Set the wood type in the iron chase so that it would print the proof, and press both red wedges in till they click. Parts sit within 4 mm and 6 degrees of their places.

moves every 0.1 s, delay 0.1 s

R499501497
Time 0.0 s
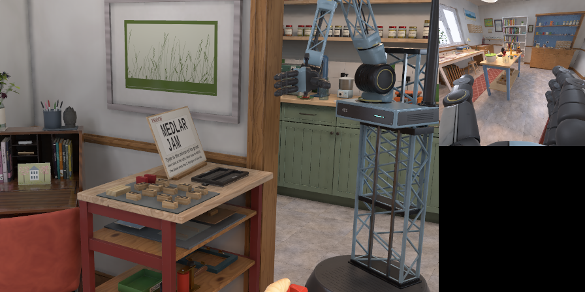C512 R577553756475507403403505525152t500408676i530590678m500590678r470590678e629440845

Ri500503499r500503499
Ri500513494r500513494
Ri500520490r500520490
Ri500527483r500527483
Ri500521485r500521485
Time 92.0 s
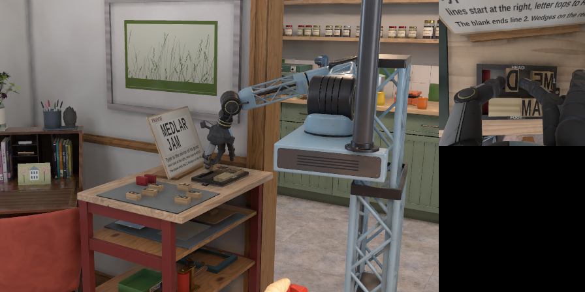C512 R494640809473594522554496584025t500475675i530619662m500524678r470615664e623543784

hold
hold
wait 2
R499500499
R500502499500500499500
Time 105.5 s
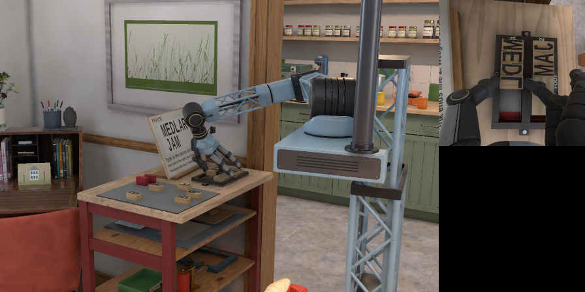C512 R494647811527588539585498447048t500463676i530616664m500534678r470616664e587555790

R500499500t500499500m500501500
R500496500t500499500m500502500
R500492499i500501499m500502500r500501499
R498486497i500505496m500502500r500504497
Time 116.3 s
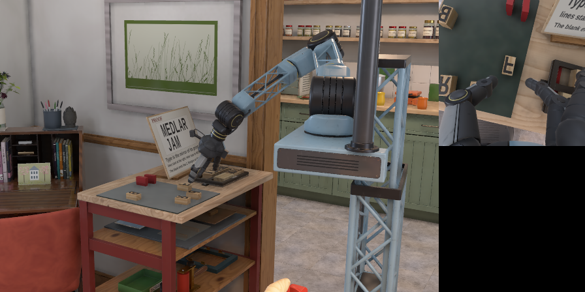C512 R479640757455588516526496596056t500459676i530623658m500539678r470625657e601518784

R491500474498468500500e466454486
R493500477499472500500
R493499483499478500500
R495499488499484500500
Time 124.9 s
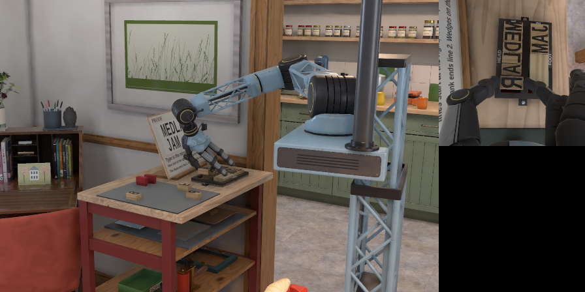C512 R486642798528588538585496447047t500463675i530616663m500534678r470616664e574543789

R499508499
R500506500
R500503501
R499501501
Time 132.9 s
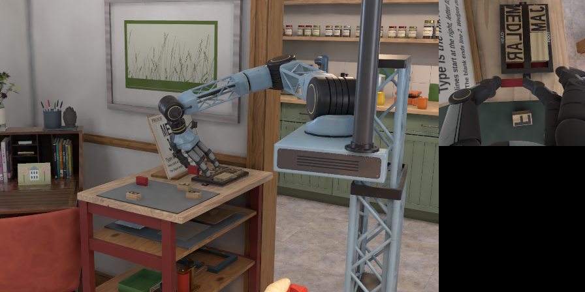C512 R477637788528588538580500441039t500467675i530595676m500530677r470594676e565543788

R511503510500501500500
R503502504
hold
R500500500
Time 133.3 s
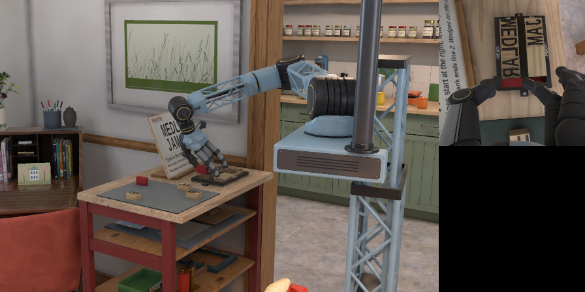C512 R483639794529588538579500439039t500467675i530595676m500530677r470594676e572543789

hold
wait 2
R500502499500499500500t500525491i500499501m500462484
R500504499500498500500
R500507499
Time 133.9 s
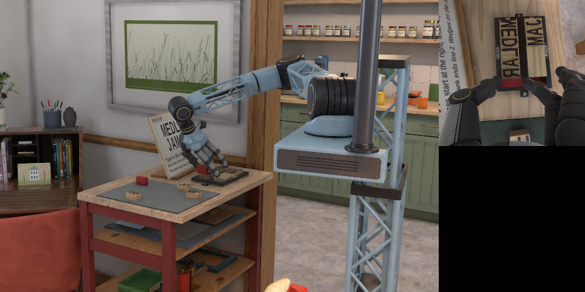C512 R483639794529588538580500440039t500467675i530595676m500530677r470594676e572543789

R500509500
R500511500
R500510500
R500509500
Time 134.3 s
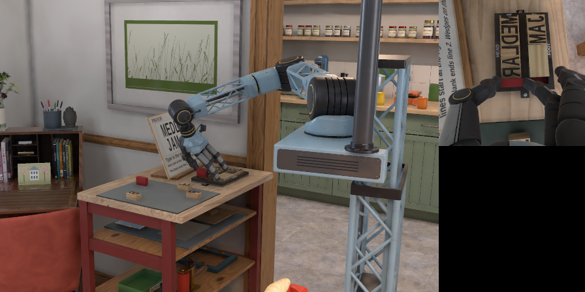C512 R483642794528588539581500441039t500467675i530594676m500530677r470594676e571544789

R500508500
R500509500
R500508500
hold
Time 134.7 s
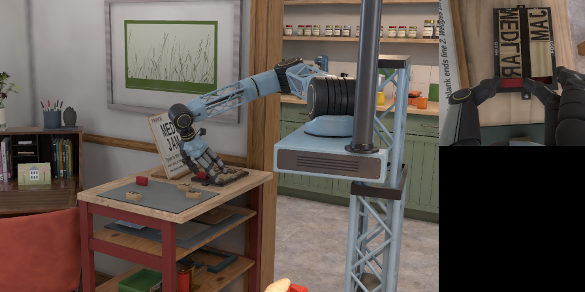C512 R483646794528588539580500441039t500468675i530594677m500530677r470594676e571546789

Rt500526491m500461483
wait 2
R500502500
R500500500t500520494m500469489
Rt500507498m500489497e501503500
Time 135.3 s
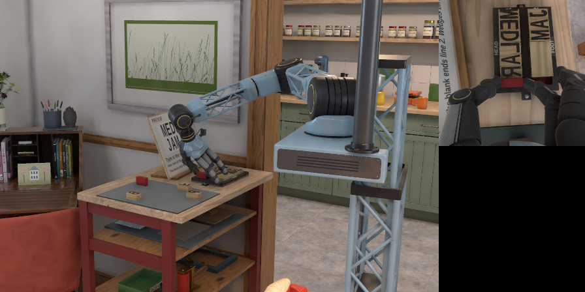C512 R483646794528588539580500441039t500468675i530594677m500530677r470594676e571546789

Rt500499500m500500501
Rm500501500
hold
Rt500499500
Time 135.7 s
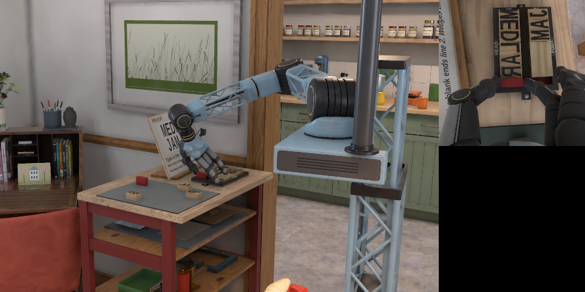C512 R483646794528588539580500441043t500466675i530594677m500533678r470594676e571547789

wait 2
R501495500
R500490500
R498483498
R494480494499499501500t500499500m500501500
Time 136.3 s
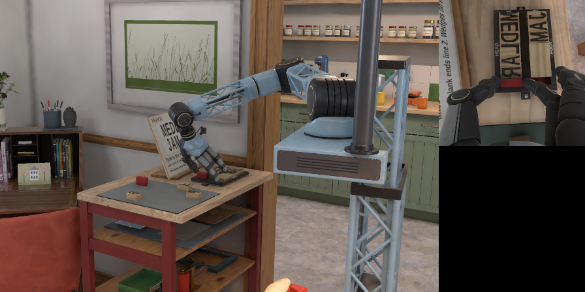C512 R483644794528588539581500441044t500465675i530594677m500533677r470594676e571546789

R485484486497498502500t500498500i500511494m500503500r500511494
R477492479495498503500t500497500i500519489m500504500r500520489e488505499
R466498474494497504500i500520488r500520488e482511499
R458500474493497505500i500518488r500514490e474511497
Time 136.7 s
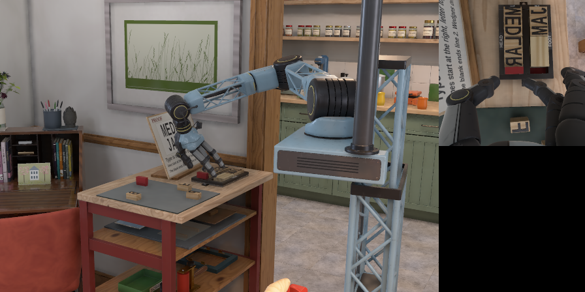C512 R477639788525590535582500443049t500463675i530608669m500535677r470609669e569543788

R450499476493496505500i500512491m500501501r500511492e467510495
R443500481493496505500t500499501i500508494e462513493
R434499487493496505500r500506496e455515490
R429500491492497505500i500502498e451517487
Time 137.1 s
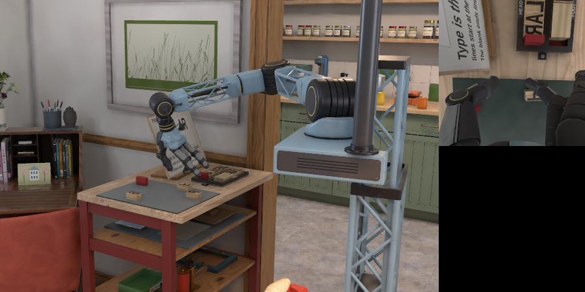C512 R456638778517595527585500447052t500462676i530624658m500537678r470623659e557548786

R427500495493497505500e450515484
R433500498494497505500i500501499r500501499
R453500500497497504500r500502498
R473500500498498503500i500505496
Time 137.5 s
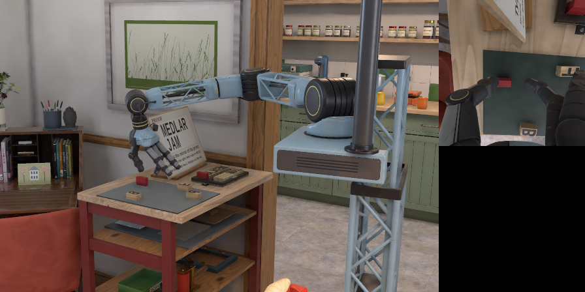C512 R428638776512598518587499450052t500461676i530622660m500537678r470623659e536554780

R490500501i500503497
Ri500501499r500503497
hold
hold
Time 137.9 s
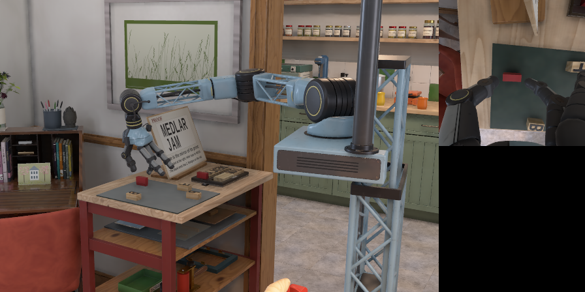C512 R424638776510598517587500451052t500461676i530625657m500537678r470622659e531555777

hold
hold
R500504501501501500500
R501508501
R501512501500501500500
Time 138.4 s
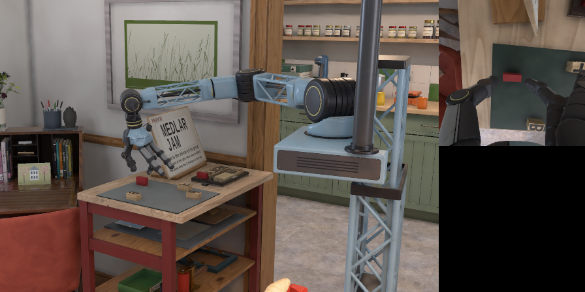C512 R424639776510598517587500451052t500461676i530625657m500537678r470622659e531555777

R501512501
R501511501
R500509500t500502500m500498500r500503497
R500507499t500506500m500494500
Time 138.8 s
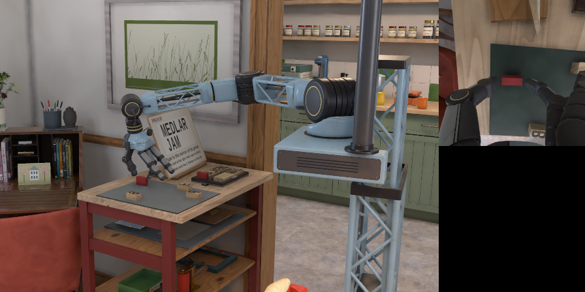C512 R424644776510598517587500450052t500461676i530625657m500537678r470622659e531557777

R499504499
Rt500506500m500494500r500503497
R500500500t500501500m500498500
Rt500502499i500497502m500495498r500501499
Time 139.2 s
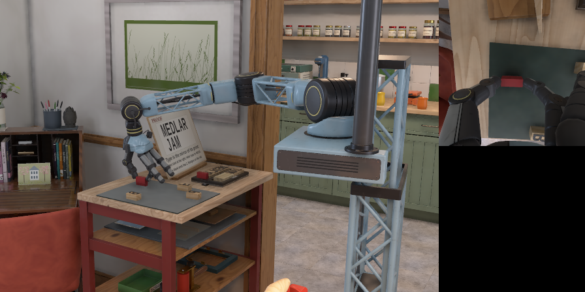C512 R424645776510598517587500450043t500466676i530625657m500533679r470621660e531558777

Ri500495504r500499500
Rt500504499i500493505m500494499r500499501
Ri500494505m500495499
Ri500495504r500501499
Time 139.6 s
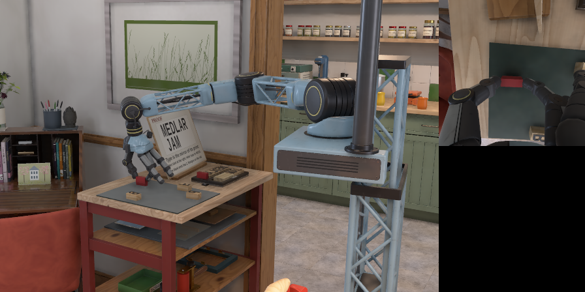C512 R424646776510598517587500450042t500466676i530620661m500532678r470617663e531558777

R500498500t500510497i500496503m500486496
R500494500t500519494i500495504m500472490r500498501
R502486500t500528490i500492505m500459482r500494504e503495502
R505478500i500492505r500492506e505490503
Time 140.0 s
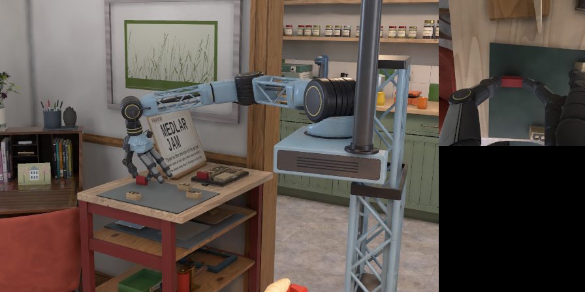C512 R424645776510598517587500450040t500467675i530614665m500531678r470617663e531557777

R516477501i500492505r500492505e515488507
R530482503t500526491i500492505m500461483r500492505e528487512
R547493505500501500500t500525491i500492505m500462484r500492505e544495517
R557496507i500493503r500492505e553494518
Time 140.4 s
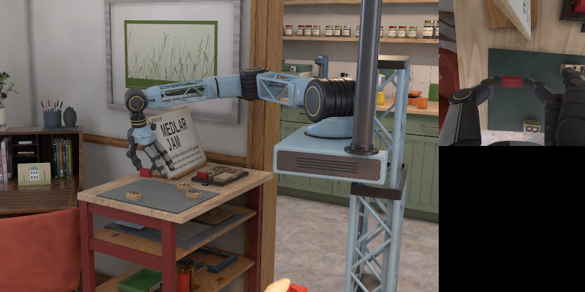C512 R430637777510598518587500450039t500468675i530604672m500530678r470608670e537553780

R564498507t500524492i500496502m500462485r500492504e559494517
R566499506499501499500i500497501m500463485r500495502e560494514
R565500506i500497501r500497501e561496511
R565501506499501499500r500496501e563496508
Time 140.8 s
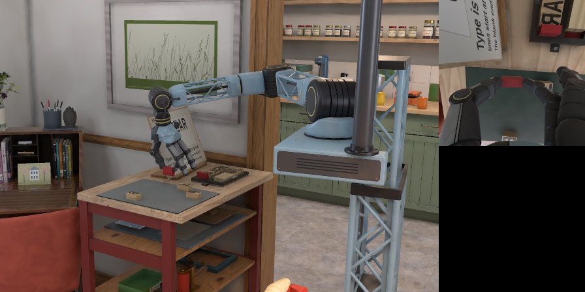C512 R454636780509598518586501449039t500468675i530597675m500530678r470598675e561551787

R565500507499501499500e564497505
R566500507r500498501e562495501
R562502506499501499500e558495498
R556504505e553498496
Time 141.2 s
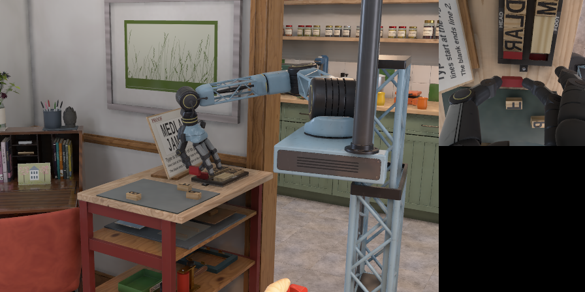C512 R480636783509598517586501448039t500468675i530594676m500530678r470594676e586549790

R543504504500501499500e542500496
R527506502e524501497
R512504501
hold
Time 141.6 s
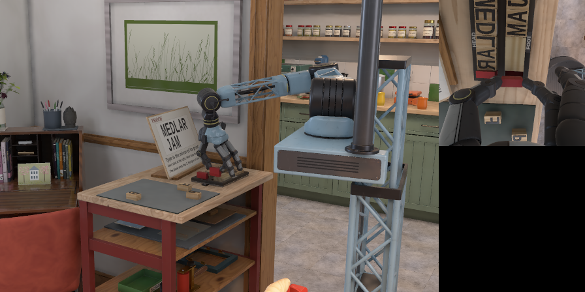C512 R498638785510598517585501448039t500468675i530594676m500530678r470595676e604549789

hold
hold
R500500500
hold
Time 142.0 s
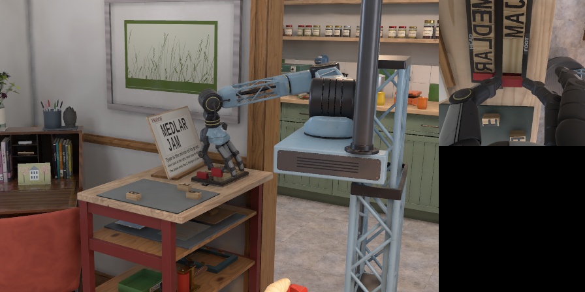C512 R499638785511598517585500447039t500468675i530594676m500530678r470594676e604548789

R500501501
R500503501
R500507501
R501510501
R501511501
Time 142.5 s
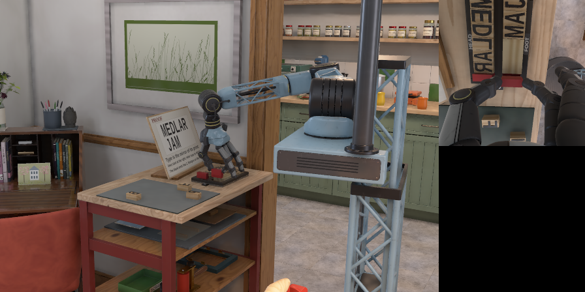C512 R499639785511598517585500447039t500468675i530594676m500530678r470594676e604549789

R500511500
R500510499
R499509499
R500508500
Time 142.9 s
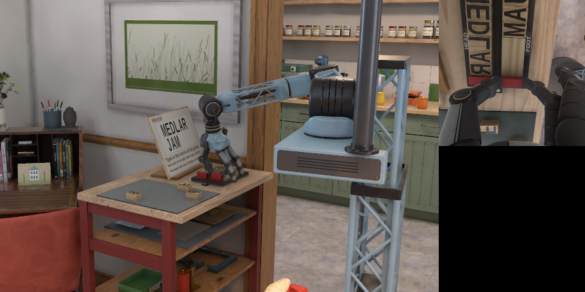C512 R499644786511598517585500447039t500468675i530594676m500530678r470594676e604551789

R500507500e501509501
R500506500e502507500
R500506500
hold
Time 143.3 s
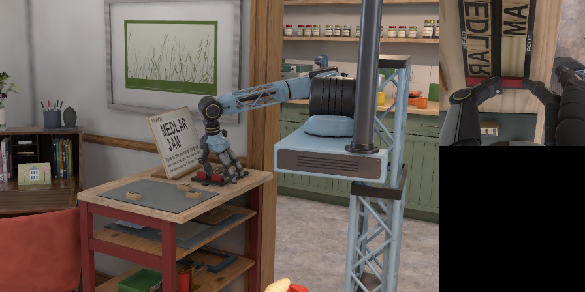C512 R499645786510598517585500447039t500468675i530594676m500531677r470594676e604553789

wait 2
R500502500
R500500500t500518494m500471490
R500500500t500506499m500490498
Rt500499500m500500501
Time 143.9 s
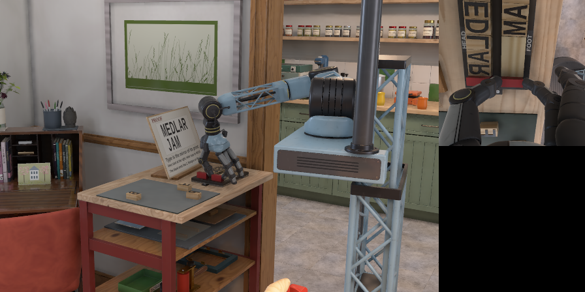C512 R499645786511598517585500447039t500468675i530594676m500531678r470594676e604553789

R500500500m500501500
hold
Rt500500499m500500499
Rt500499500
hold
Rt500499500
hold
Rt500499500
hold
R500497500
R500493500
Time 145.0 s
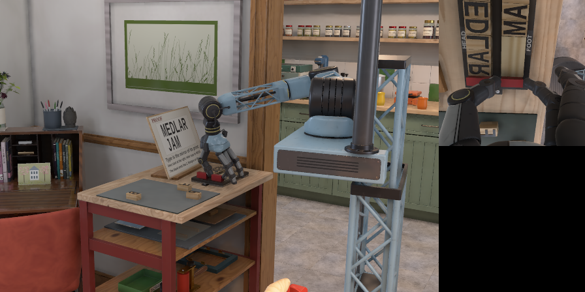C512 R499645786511598517585500447044t500466675i530594676m500533678r470594676e604553789

R501484500500499500500t500499500m500499500
R502474499500497500500
R502474499501497500500i500514493m500500501r500514493
R501485500t500499501i500520489r500517491e497474498
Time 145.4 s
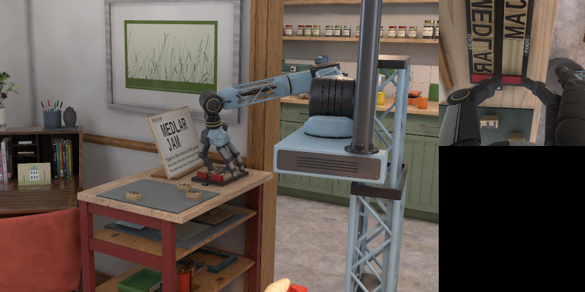C512 R500638785510598518586500450044t500465675i530595676m500533678r470595676e605548788

Ri500520488m500501500r500520488e493472498
Ri500515489r500516489e491468497
Ri500511491r500512490e492471497
Rr500507494e490470496
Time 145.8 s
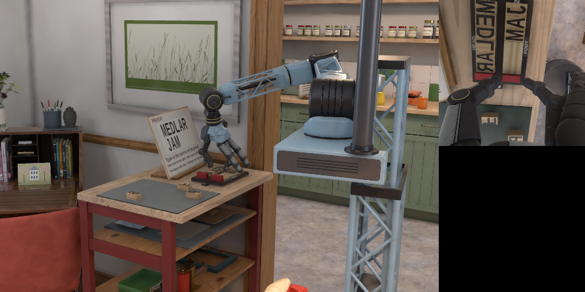C512 R500636786510598519587500450046t500464676i530618662m500533678r470619662e603537788

Ri500504497r500504496e492472496
Re490472495
Ri500501499e489471494
Rr500505496e489473494
